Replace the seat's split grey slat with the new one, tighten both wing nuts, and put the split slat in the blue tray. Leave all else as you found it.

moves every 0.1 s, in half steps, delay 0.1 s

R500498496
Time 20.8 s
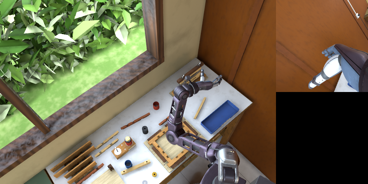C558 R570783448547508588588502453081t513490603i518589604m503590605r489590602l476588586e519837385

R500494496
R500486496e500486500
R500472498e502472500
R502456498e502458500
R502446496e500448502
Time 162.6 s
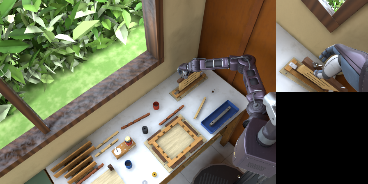C558 R542839490505600500439503579034t513516605i520563605m505562605r492534555l482532550e619780457

R612498489498500502500
R618512489
R609534487500500502500
R597556488500500502500
R586576491500500502500
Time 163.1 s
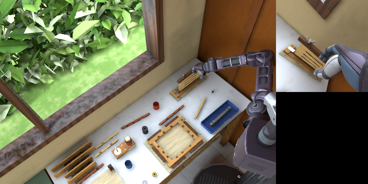C558 R568844488503600500439502580034t513516605i520563605m505562605r492534555l482532550e639768453

R580584491500500502500
R576588493500500502500
R576590491500500502500
R576590493500500502500
R574590491500500502500
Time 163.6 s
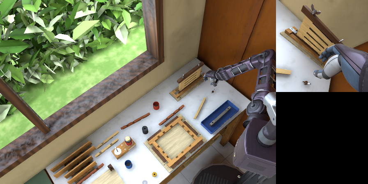C558 R585863486502600500439501579034t513516605i520563605m505562605r492534555l482532550e641768453

R560590492
R544586493500500502500
R522558495
hold
hold
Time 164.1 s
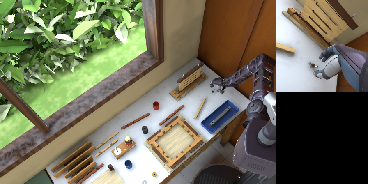C558 R596881485500600500439500579034t513516605i520563605m505562605r492534555l482532550e637777454

R498498498
hold
hold
R490522503500494500500
R484542505500490500500
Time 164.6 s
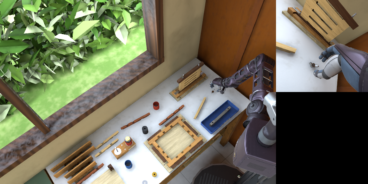C558 R596881485500600500439500579034t513516605i520563605m505562605r492534555l482532550e636777454

R486554503
R492546501
R498528496
hold
hold
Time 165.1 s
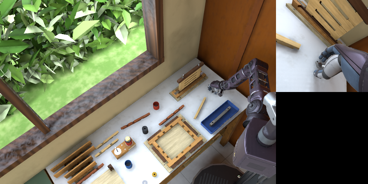C558 R594891486500600500436500577034t513516605i520563605m505562605r492534555l482532550e631786454

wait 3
R498498500
hold
R496498500
hold
hold
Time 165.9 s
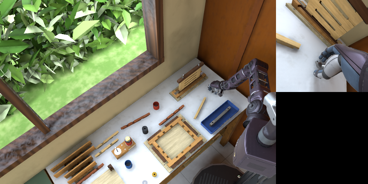C558 R594891486500600500436500577034t513516605i520563605m505562605r492534555l482532550e631786454

hold
Rt500506500i498497500m498496500
Rt500507501i499497501m498497501
Rt500507500i500495499m498494498
Rt500508500i500494499m500494498
Rt501509499i500494499m500494498
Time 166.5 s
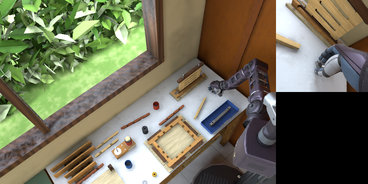C558 R594891486500600500436500577024t513522605i519559605m503558605r492534555l482532550e631786454

Rt501509499i500495499m500494498
Rt501509499i500495499m500494498
Rt501506499i499495499m500495498
Rt501509498m501495498
Rt501512496i499496499m501495497
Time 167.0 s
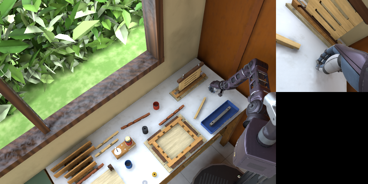C558 R594891486500600500436500577007t514532605i518552604m503550602r492534555l482532550e631786454

Rt500512496i500495499
Rt499512496
Rt498513496
R498480498
R498446498
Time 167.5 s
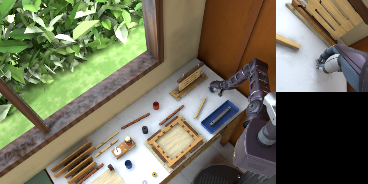C558 R594891486500600500436500577006t514533605i519552604m504551602r492534555l482532550e631786454

R494416504
R487400511
R477396519
R470396530500502500500
R464398536
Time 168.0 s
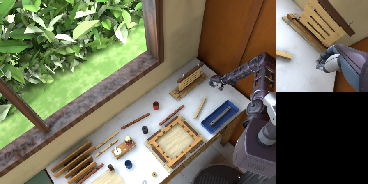C558 R591871489500600500436500577006t514533605i519552604m504551602r492534555l482532550e640771453

R462398538500502500500e520462493
R462400538500502500500
R460400539
R457416545500502500500
R449436555500502500500
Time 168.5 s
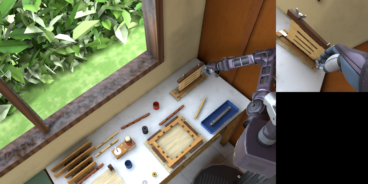C558 R583847499500600500438500578006t514533605i519552604m504551602r492534555l482532550e643763452

R442464564
R438486568500502500500
R447500553
R470502528
hold
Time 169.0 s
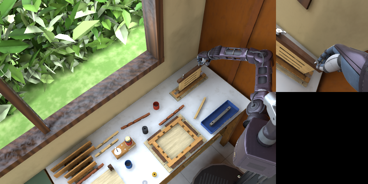C558 R570841513500600499439500579006t514533605i519552604m504551602r492534555l482532550e633773455

hold
R500498496
hold
R498506498494500500500
R500508496488500503500
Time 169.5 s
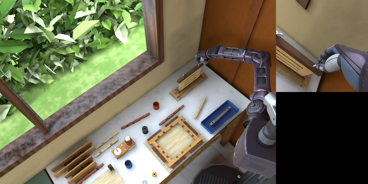C558 R570841513500600500439500579006t514533605i519552604m504551602r492534555l482532550e633773455

R500510496488500503500
R500506496
R498504496
R496502494
R500502498
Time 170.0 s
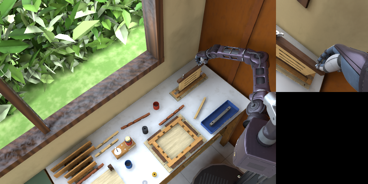C558 R570843513499600494439504579006t514533605i519552604m504551602r492534555l482532550e631775455

R504502500
R504502500
R500502496
R498506496
R498510496
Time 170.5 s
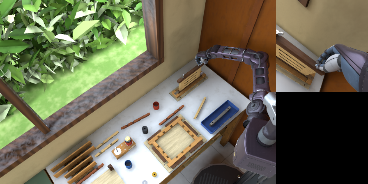C558 R570844513499600494439504579006t514534605i519552604m504551602r492534555l482532550e631775455

R498512496
R500510496
R500506498
hold
hold
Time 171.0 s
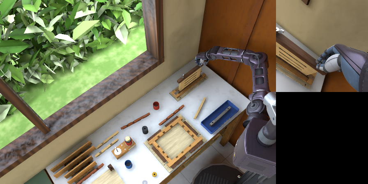C558 R570847513499600494439504579006t514534605i519552604m504551602r492534555l482532550e631776456

hold
hold
R500498496
hold
R502498496
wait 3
Rt498503499i499496499m500495498
Rt499501500i500499500m500498500
Rt500499500i500501500m500501500
Rt500498499i500504500m500504500
Rt500496499i500505500m500506500
Rt499478499i500519500m500519502
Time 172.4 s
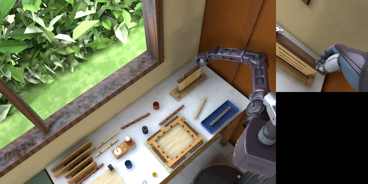C558 R570846513499600494439504579009t514531605i519554605m504553603r492534555l482532550e631776456

Rt499472500i500528500m501525503
Ri501518501m501518502
Ri501504500m501506500
hold
Rt500499500m501499500
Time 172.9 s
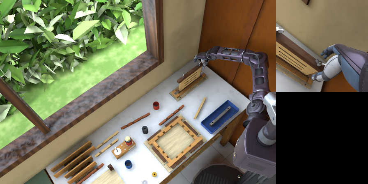C558 R570846513499600494439504579061t512504605i520578606m504577605r492534555l482532550e631776456

hold
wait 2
R496500498
R486500505504500500500
R477498511508500498500
R469498518510500497500
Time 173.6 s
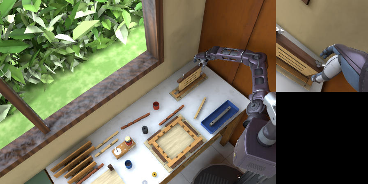C558 R568846514499600496439503579060t512503605i520575605m505576605r492534555l482532550e629777456

R467500518510500497500
R469500514
R470498508
R471498510
R471498518
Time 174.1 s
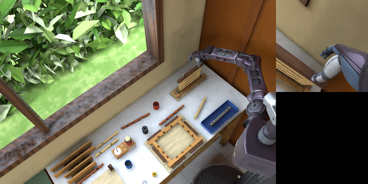C558 R562847518500600500439500579060t512503605i520575605m505576605r492534555l482532550e624781456

R478498525
R484498529t501504500
R496498528t501506500
R508500526t500507500
R523500513t499507500
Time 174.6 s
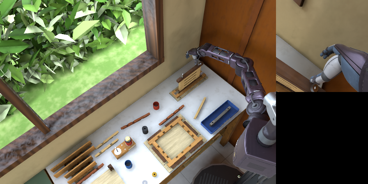C558 R558847525500600500439500579062t515501604i520575605m505576605r492534555l482532550e614786456

R534500502t498506500
R538498494t497505500
R534498492t496502500
R522498495t495501500
Rt495499500
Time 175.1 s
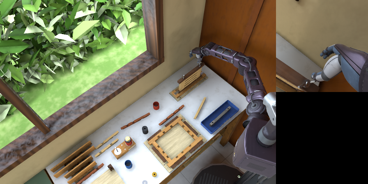C558 R564846525500600500439500579056t515507604i520575605m505576605r492534555l482532550e619784456

R504500496t495497500
Rt496496500
Rt496496500
Rt497496500
R502498496t497496500
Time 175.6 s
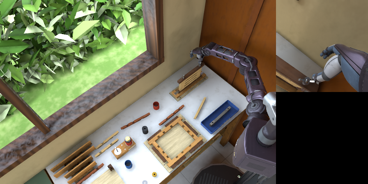C558 R565847525500600500439500579057t512506605i520575605m505576605r492534555l482532550e620784456

R504498496t498496500
R511498489
R519498483t499496499
R520498475
R514498469
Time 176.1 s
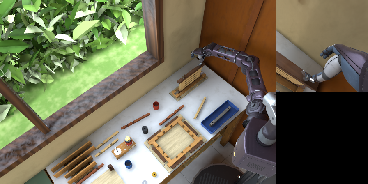C558 R568847523500600500439500579059t511504605i520575605m505576605r492534555l482532550e624782456

R502498464t500495499
R490498467
R475498480
R466498494t503496500
R460498501t504497500
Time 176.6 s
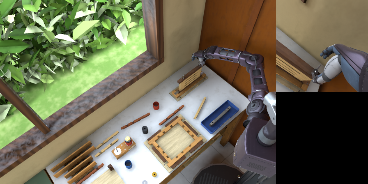C558 R566847518500600500439500579062t509501604i520575605m505576605r492534555l482532550e627780456

R462498502t506499500
R466498504t507501501
R471498512t507502501
R477498521t506504501
R484498527t505507501
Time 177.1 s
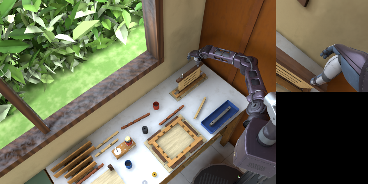C558 R559847520500600500439500579067t512496604i520575605m505576605r492534555l482532550e620784456

R496498528t504508501
R508500526t501509501
R523498513t499509500
R534498500t497508500
R540498496t495506500
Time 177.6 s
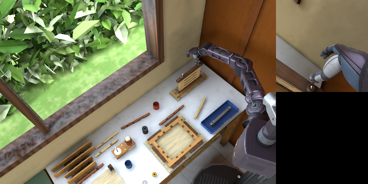C558 R561847525500600500439500579058t519505604i520575605m505576605r492534555l482532550e616786456

R538498494t494503500
R531500490t493501500
R527500482t491499500
R520500475t494496500
R514498467t495495500
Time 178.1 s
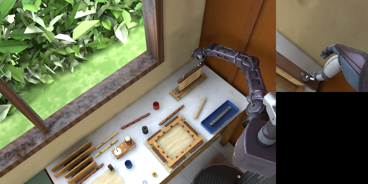C558 R567847523500600500439500579053t512510605i520575605m505576605r492534555l482532550e624782456

R504500464t497493500
R492500466t498493499
R477500479t501492499
R465498492t503493499
R460498499t505493500
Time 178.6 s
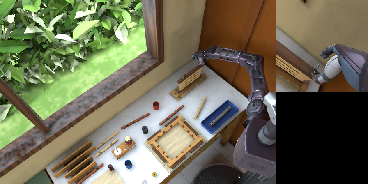C558 R566847518500600500439500579059t507504604i520575605m505576605r492534555l482532550e627780456

R462498500t506496500
R466498504t508499501e466512502
R471498510t509501501
R477496519t509503501
R484498525t508506501
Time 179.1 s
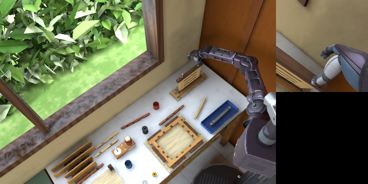C558 R559847520500600500439500579067t511496604i520575605m505576605r492534555l482532550e620784456

R494498530t505508501
R506500526t502509501
R523500513t499509501
R534498500t496508500
R538498494t495506500
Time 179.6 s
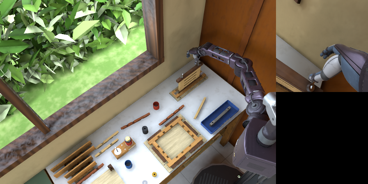C558 R561847525500600500439500579058t519505605i520575605m505576605r492534555l482532550e616786456

R536498494t493503500
R531498490t492501500
R529500484t491499500
R522500475t493497499
R514498467t494495499
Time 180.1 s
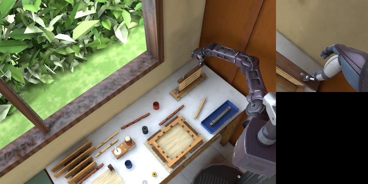C558 R568847523500600500439500579053t512509605i520575605m505576605r492534555l482532550e624782456

R502498464t496493499
R492500466t499492500
R477498479t501492500
R465498492t503493500
R460498499t505494500
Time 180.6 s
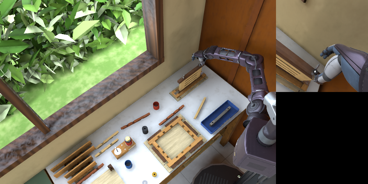C558 R565847518500600500439500579061t506502604i520575605m505576605r492534555l482532550e626781456

R462498500t506497500
R466498504t508499500
R471496512t509501501
R477498521t508503501
R484498527t507505501
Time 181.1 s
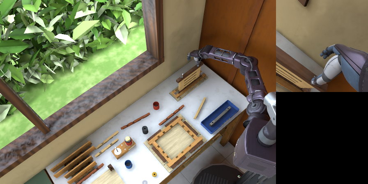C558 R559847520500600500439500579066t511497604i520575605m505576605r492534555l482532550e620784456

R494498528t505507501
R506498526t502508501
R523498513t499509500
R534498500t497509500
R534498496t495507500
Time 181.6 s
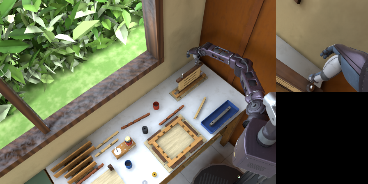C558 R561847525500600500439500579059t519504604i520575605m505576605r492534555l482532550e616786456

R528498494t494503500
R526498492t492501500
R525498486t491499500
R525498482t490498500
R521500479t490497500
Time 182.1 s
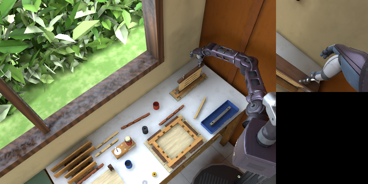C558 R565847524500600500439500579054t517509604i520575605m505576605r492534555l482532550e621784456

R517500481t490494500
R511500481t490492499
R507500486t490488499
R503500488t491486498
R503500490t493483498
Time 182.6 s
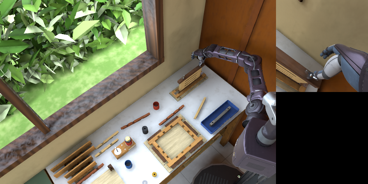C558 R567847521500600500439500579050t512513605i520575605m505576605r492534555l482532550e625781456

R501500490t494482498
R501500488t495480497
R501500486t496479497
Rt498478497
Rt501478497
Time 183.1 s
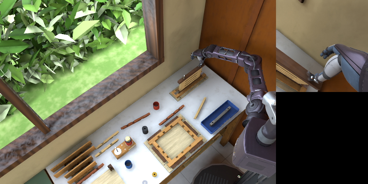C558 R566847521500600500439500579053t507510604i520575605m505576605r492534555l482532550e625781456

Rt503477496
Rt504477496
Rt506477496
Rt507479496
Rt508481496
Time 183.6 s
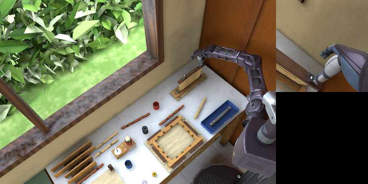C558 R566847521500600501439499579056t507507604i520575605m505576605r492534555l482532550e625781456

R508500494t509483497
R510500507t510484497
R513500513t510484497
R510500503
R507500486
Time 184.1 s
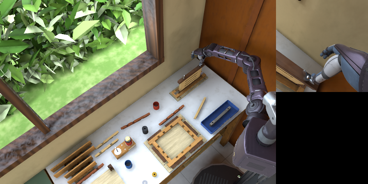C558 R567847523500600500439500579059t517504603i520575605m505576605r492534555l482532550e624782456

R504500472
R502500466t500487498
R496500466
R492500472t503483498
Rt506482498
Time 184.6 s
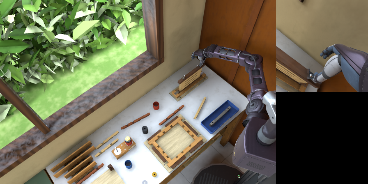C558 R567846520500600501439500579053t510510602i520575605m505576605r492534555l482532550e626780456

R497502482t509481499
Rt511481499
Rt512481499
R499502486t513481498
R499488486t515481498
R499472486
R504458494
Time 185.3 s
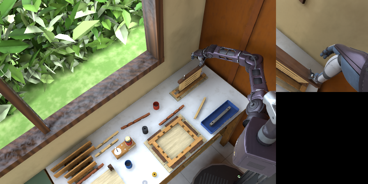C558 R566845520501600500438500579054t509509603i520575605m505576605r492534555l482532550e627779456

R510458505t508489498
R520474527t494505502
R522492539t491509503
R516500531t492509503
hold
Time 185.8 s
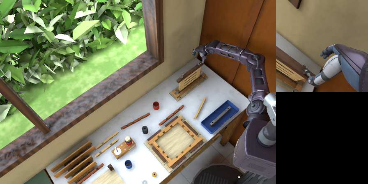C558 R569839523500600500439500579065t516498603i520575605m505576605r492534555l482532550e627779456

hold
R500496494
hold
hold
hold
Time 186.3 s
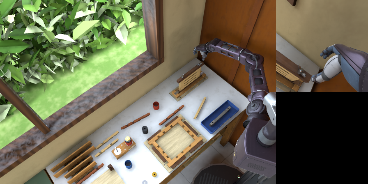C558 R570839525500600500439500579060t513503605i520575605m505576605r492534555l482532550e626779456

hold
hold
R478514501
R462528506
R462540506
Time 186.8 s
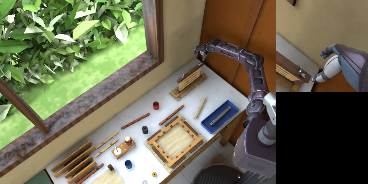C558 R569839525500600500439500579060t513503605i520575605m505576605r492534555l482532550e625780456

R482538503
R496526498
R502510496
hold
hold
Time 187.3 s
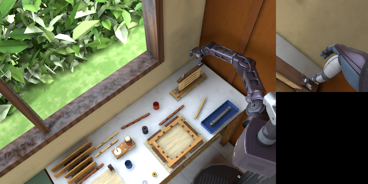C558 R565847526500600500439500579060t513503605i520575605m505576605r492534555l482532550e618786456

hold
R509498483
R518498471
R520498467
R514498473
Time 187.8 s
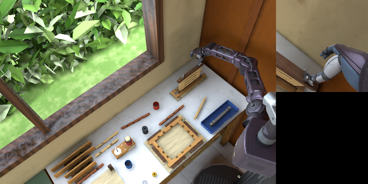C558 R566847524500600500439500579060t513503605i520575605m505576605r492534555l482532550e621784456

R505498480
R499500484t501494499
R495500486t501491499
R495500486t503489499
R493500486t504488499
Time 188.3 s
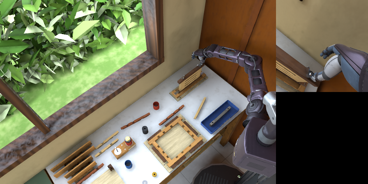C558 R567847521500600500439500579053t509510604i520575605m505576605r492534555l482532550e626782456

R493500484t506487499
Rt507486499
Rt509486499
Rt510485499
Rt511485499
